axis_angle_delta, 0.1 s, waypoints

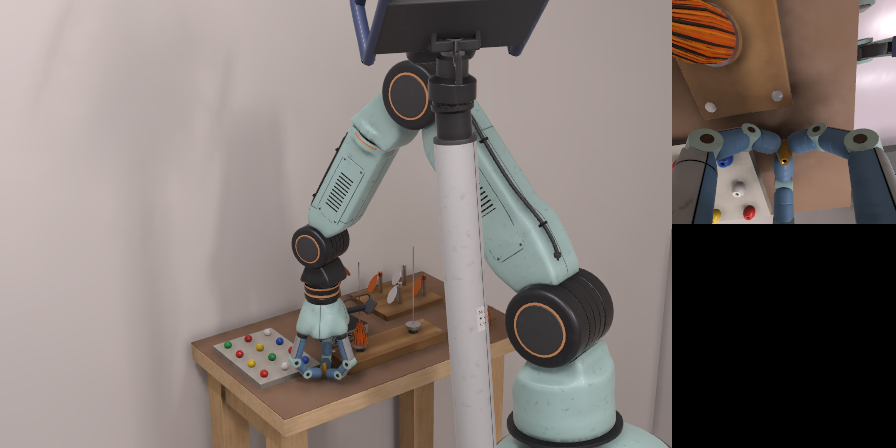R 397 125 8, 0 0 -100, -76 65 0, 9, tips 0 -13 132, 11 6 132, -11 6 132. Base. Camera -991 1041 937, 77 -53 -36, -57 -82 -2

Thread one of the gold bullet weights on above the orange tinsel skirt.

position: 0.1 -0.1 5.2; rotation: 0.00 -0.01 -1.00 7.6; gripper: 0.0; thumb: 0.0 0.2 -0.1; index: -0.6 -0.3 -0.3; middle: 0.4 -0.2 -0.2
base: 0.0 0.0 0.0
